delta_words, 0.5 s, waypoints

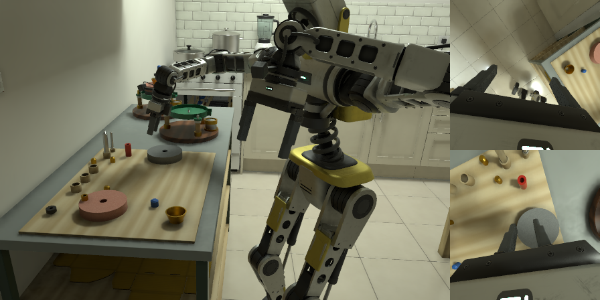R -257 449 1320, -29 96 5, 19 0 98, 34. L 79 264 706, -24 95 -19, -61 0 79, 110. Base. Camera 575, 1 37 93, 100 -2 0

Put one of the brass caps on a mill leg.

R left 59 down 34 near 189 ccw 20 tipleft 3 L right 0 B500500500
